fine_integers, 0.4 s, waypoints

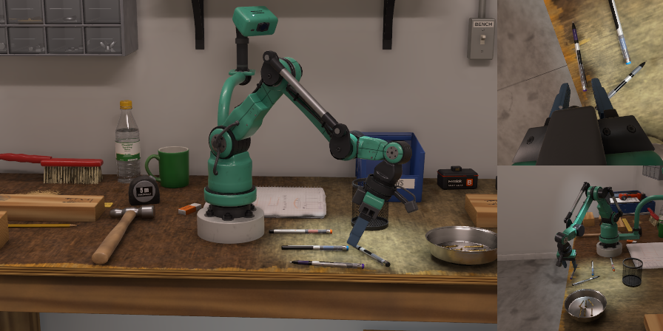R 254 -201 948, -40 7 -91, 16 99 0, 34. Camera 167 -1687 1456, -7 97 -24, 100 7 -1
25418,-20144,94774,-2192,-27140,-493,3399

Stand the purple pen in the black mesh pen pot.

24133,-19640,89557,-2069,-27168,-460,3398
